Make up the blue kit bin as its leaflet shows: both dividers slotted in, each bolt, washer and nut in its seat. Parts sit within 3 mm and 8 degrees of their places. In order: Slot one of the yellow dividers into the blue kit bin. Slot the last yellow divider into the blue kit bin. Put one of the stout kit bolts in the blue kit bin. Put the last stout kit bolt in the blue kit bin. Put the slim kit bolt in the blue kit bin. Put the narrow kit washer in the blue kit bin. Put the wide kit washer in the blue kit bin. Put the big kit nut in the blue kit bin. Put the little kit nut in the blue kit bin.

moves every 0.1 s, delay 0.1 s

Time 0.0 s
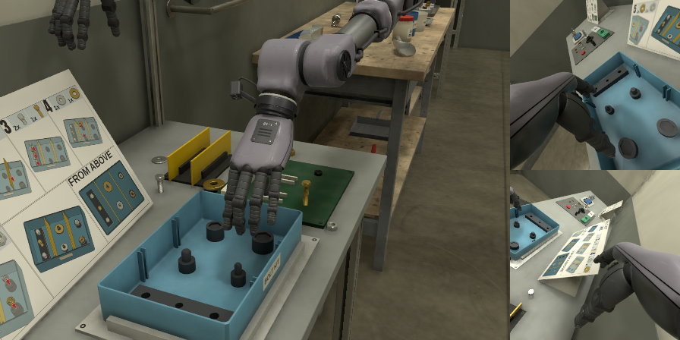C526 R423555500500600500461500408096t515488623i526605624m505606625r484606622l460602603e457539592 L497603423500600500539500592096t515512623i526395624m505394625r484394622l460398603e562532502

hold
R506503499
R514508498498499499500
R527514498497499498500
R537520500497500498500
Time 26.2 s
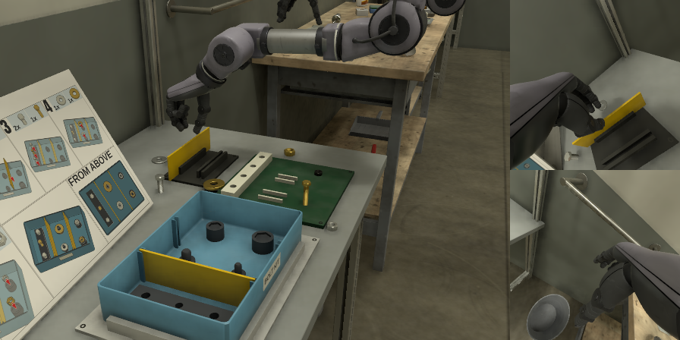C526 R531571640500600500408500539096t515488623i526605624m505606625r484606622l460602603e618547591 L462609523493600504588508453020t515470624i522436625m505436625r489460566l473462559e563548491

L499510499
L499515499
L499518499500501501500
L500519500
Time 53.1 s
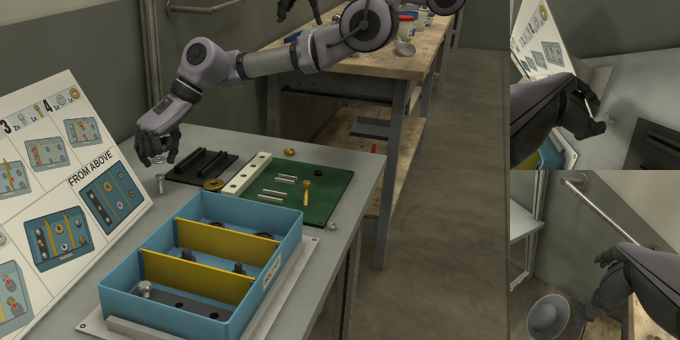C526 R531571640500600500408500539096t515488623i526605624m505606625r484606622l460602603e618547591 L450615490500600500587500549018t515476624i522431625m505457574r489460566l473463559e549547487

L500511499
L499515499
L499517500
L500514500
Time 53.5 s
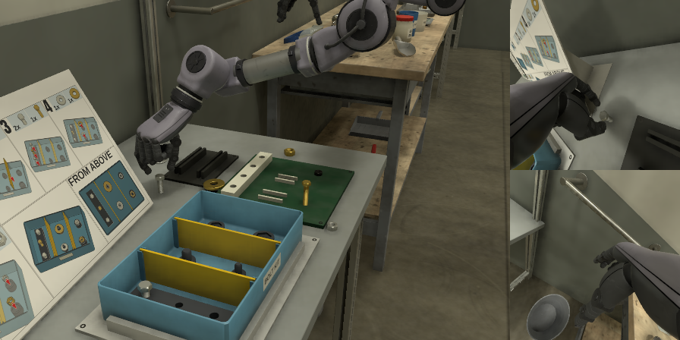C526 R531571640500600500408500539096t515488623i526605624m505606625r484606622l460602603e618547591 L449620490500600500587500549018t515476624i522431625m505457574r489460566l473463559e548546488

L501509500
L500504500
hold
hold
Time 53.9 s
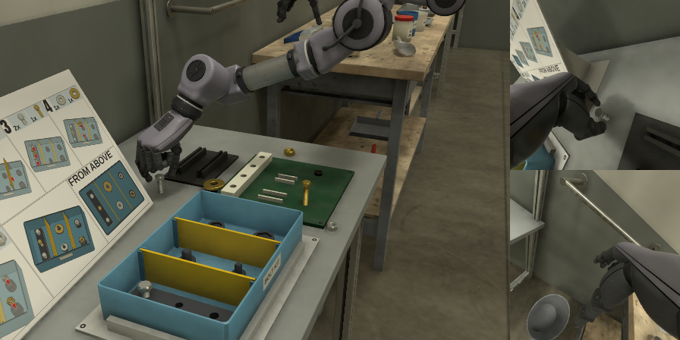C526 R531571640500600500408500539096t515488623i526605624m505606625r484606622l460602603e618547591 L450623490500600500587500549018t515476624i522431625m505457574r489460566l473463559e547546489

Lt500498500
Lt500495500i500504500
hold
Lt500496500
Lt500496500i500504500
Li500504500
Lt500497500
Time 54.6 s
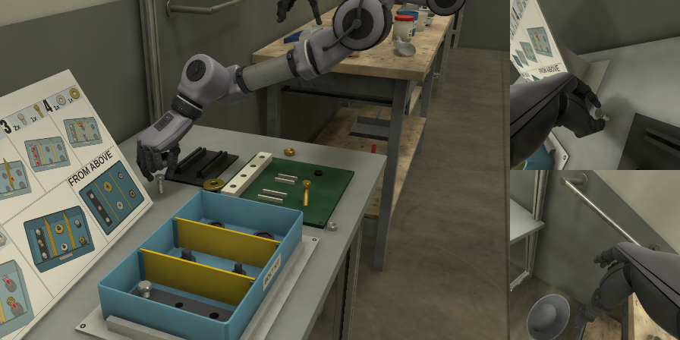C526 R531571640500600500408500539096t515488623i526605624m505606625r484606622l460602603e618547591 L450623490500600500587500549010t515471624i522435625m505457574r489460566l473463559e547546489

Lt500497500i500504500
Lt500496500i500504500
Lt500498499i500502499
Lt501490497i499510496m500500498r500500498l500500498
Lt502482494i499517493m500500497r500500497
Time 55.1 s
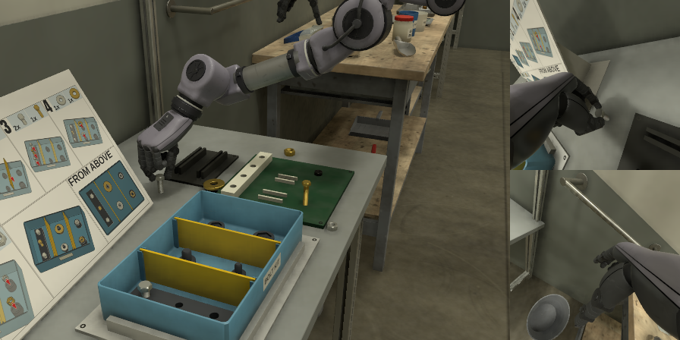C526 R531571640500600500408500539096t515488623i526605624m505606625r484606622l460602603e618547591 L450623490500600500587500549006t515468625i522439626m505457574r489460566l473463559e547546489

Lt502480493i498519492m500500497l500500497
Lt503480493m500500497r500500497
Li498519492m500500497r500500497l500500498
Lt506481493m500500497l500500498
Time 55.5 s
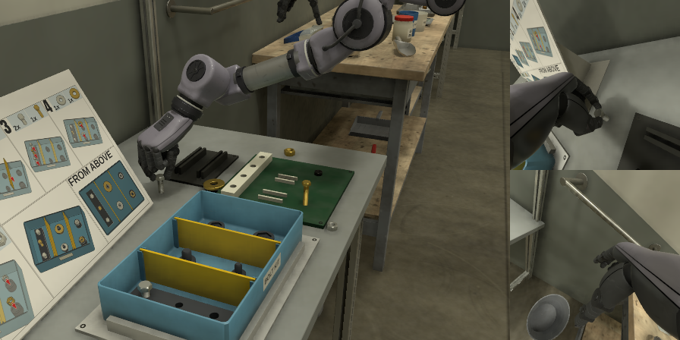C526 R531571640500600500408500539096t515488623i526605624m505606625r484606622l460602603e618547591 L450623490500600500587500549003t513466624i522440625m505456571r489460563l473463557e547546489

Lm500500497r500500497l500500498
L500499500
L500494500m500500497r500499497l500499498
L500488500
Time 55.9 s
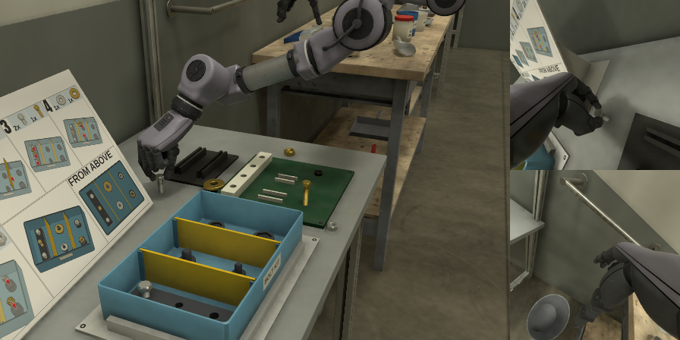C526 R531571640500600500408500539096t515488623i526605624m505606625r484606622l460602603e618547591 L450623490500600500587500549003t513466624i522440625m505456567r489460559l473463554e547546489

L500478500500499500500m500500497r500499498l500499498
L501470497500498500500
L504462485500497500500
L509461470500495500500t506481493m500499499r500499499l500499499
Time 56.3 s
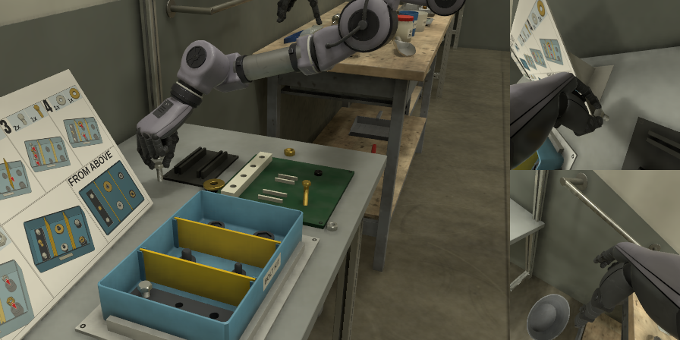C526 R531571640500600500408500539096t515488623i526605624m505606625r484606622l460602603e618547591 L450616490500600500587500550003t513466624i522440625m505456564r488459557l473462553e549547487

L515471455500495500500
L520483444500495500500
L522493438500495499500
L521497439500494499500
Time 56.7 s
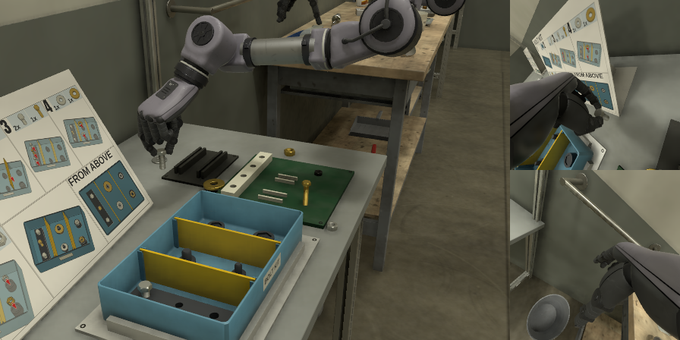C526 R531571640500600500408500539096t515488623i526605624m505606625r484606622l460602603e618547591 L455602473499600500583501556004t514466624i522440625m505455563r488458556l472461551e556544469

L520499439500494500500
L521500439500495500500
L521500439499495500500
L521499438499494500500
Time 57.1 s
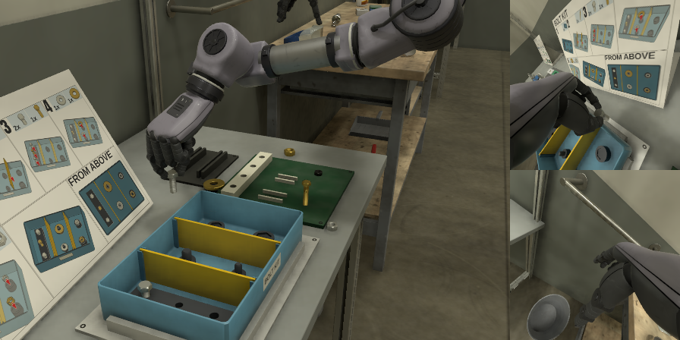C526 R531571640500600500408500539096t515488623i526605624m505606625r484606622l460602603e618547591 L464602447500600501578500563004t514466624i522440625m505455563r488458556l472461551e562534445

L521500439500494500500
L521500438500495500500
L521500438500495500500
L521500439500494500500
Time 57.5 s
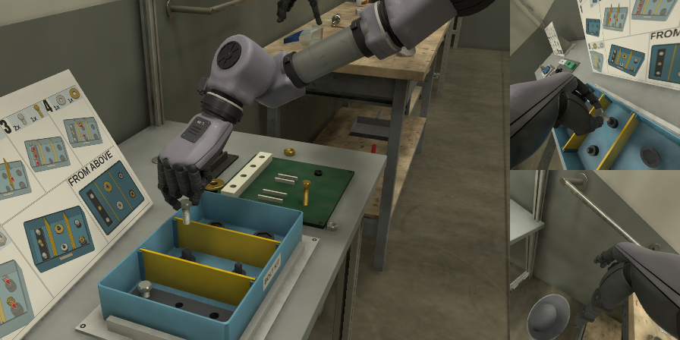C526 R531571640500600500408500539096t515488623i526605624m505606625r484606622l460602603e618547591 L473602421500600500573500568004t514466624i522440625m505455563r488458556l472461551e564516426

L521503440500494500500
L520508443500495500500
L516515453499495500500
L512521467499496500500
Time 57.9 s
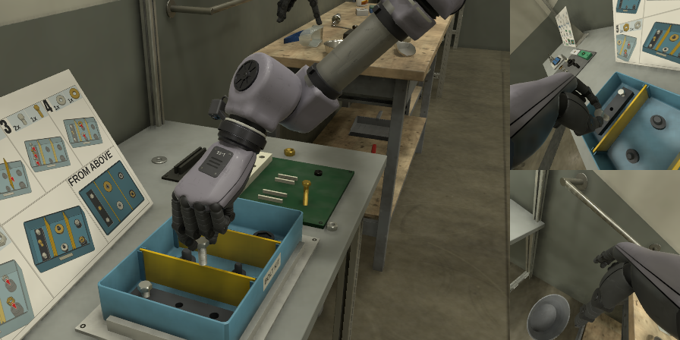C526 R531571640500600500408500539096t515488623i526605624m505606625r484606622l460602603e618547591 L482603396500600500567500574004t514466624i522440625m505455563r488458556l472461551e563504418

L506522486
L503520495500499500500
L500511500
L499504501
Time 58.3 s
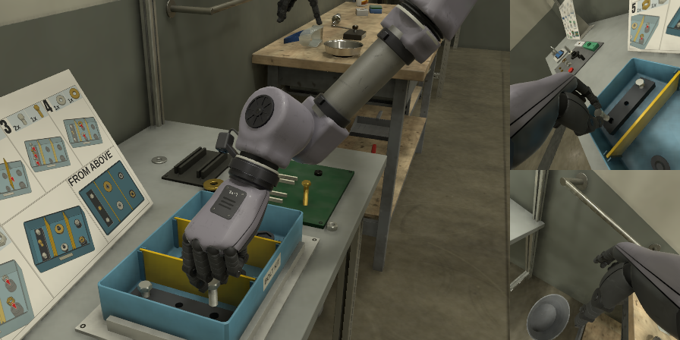C526 R531571640500600500408500539096t515488623i526605624m505606625r484606622l460602603e618547591 L485611387500600500565500576004t514466624i522440625m505455563r488458556l472461551e564513423

hold
hold
L500502501499497500500
L500504501499495500500
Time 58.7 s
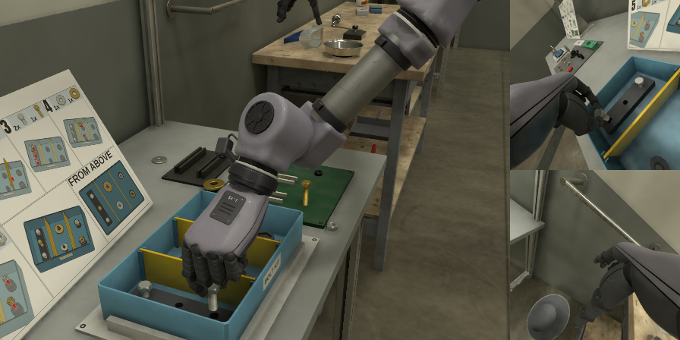C526 R531571640500600500408500539096t515488623i526605624m505606625r484606622l460602603e618547591 L485612388500600500564500577004t514466624i522440625m505455563r488458556l472461551e563514424

L500505501499495500500
L501505500499495501500
L501505500
L500507501500499500500
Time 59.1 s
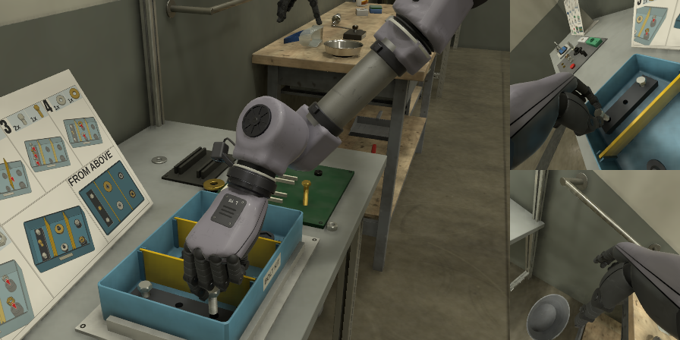C526 R531571640500600500408500539096t515488623i526605624m505606625r484606622l460602603e618547591 L485614388499600499559502581004t514466624i522440625m505455563r488458556l472461551e563517427

L499510500
L500512499
L500511500
L500508501t506481493r500499500l500499499
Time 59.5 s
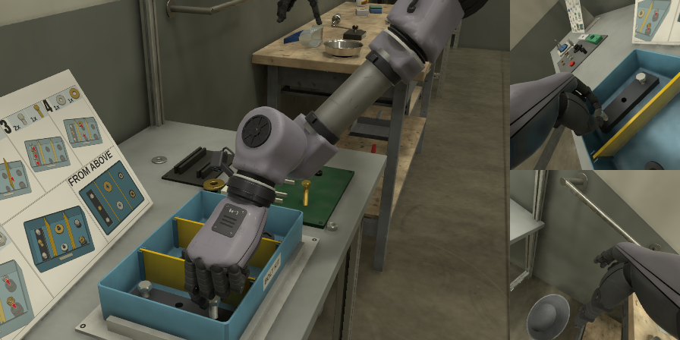C526 R531571640500600500408500539096t515488623i526605624m505606625r484606622l460602603e618547591 L485618388499600499558501581004t514466624i522440625m505455563r488458556l472461551e562521430

L500504500
L500501500
hold
hold
